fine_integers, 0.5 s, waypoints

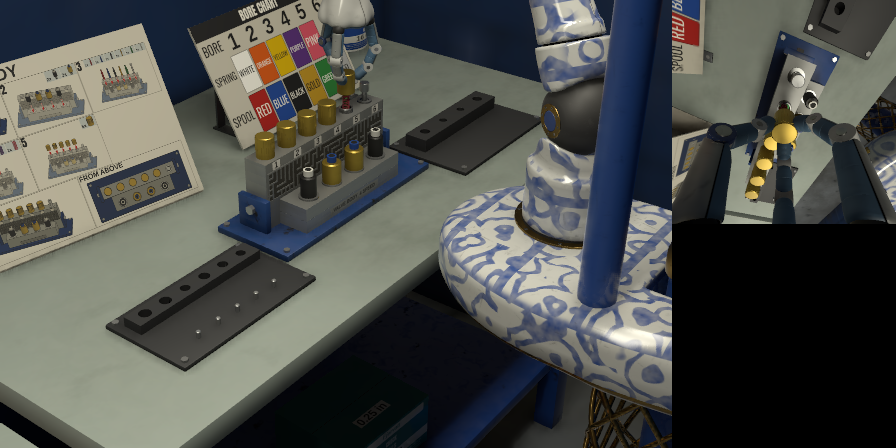R 522 -64 202, 1 0 -100, -99 17 -1, 23, tips 0 -19 146, 18 10 146, -16 10 146. Base. Camera -531 1280 938, 54 -67 -52, -78 -62 -1
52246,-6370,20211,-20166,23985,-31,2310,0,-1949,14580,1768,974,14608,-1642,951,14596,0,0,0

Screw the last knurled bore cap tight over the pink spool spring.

52347,-6475,19508,-20154,23995,-33,819,0,43,13549,-774,-571,13006,773,-427,13002,-4,-57,0
